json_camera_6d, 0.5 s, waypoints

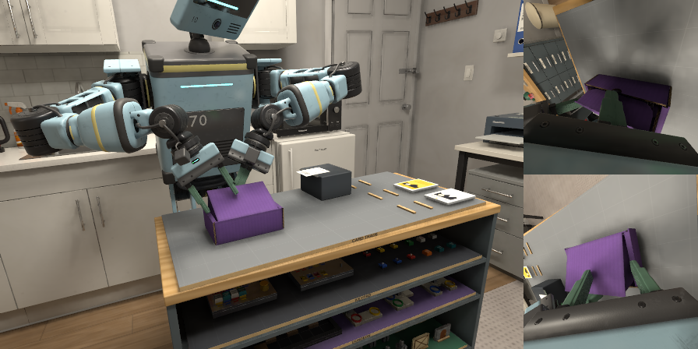R -98 56 718, 50 83 24, -82 54 -18, 67. L -66 43 783, -38 91 -13, 91 40 10, 0. Base. Camera 343, -5 -96 -28
{"right": {"position": [-0.098, 0.056, 0.718], "rotation": [0.276, 0.106, -0.955, -0.821, 0.542, -0.177], "gripper": 0.067}, "left": {"position": [-0.066, 0.043, 0.783], "rotation": [-0.145, 0.077, 0.986, 0.912, 0.397, 0.103], "gripper": 0.000}, "base": [0.000, 0.000, 0.000]}

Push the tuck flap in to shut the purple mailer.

{"right": {"position": [-0.098, 0.063, 0.722], "rotation": [0.304, 0.109, -0.946, -0.846, 0.487, -0.216], "gripper": 0.068}, "left": {"position": [-0.061, 0.037, 0.788], "rotation": [-0.146, 0.077, 0.986, 0.913, 0.395, 0.104], "gripper": 0.001}, "base": [0.000, 0.000, 0.000]}
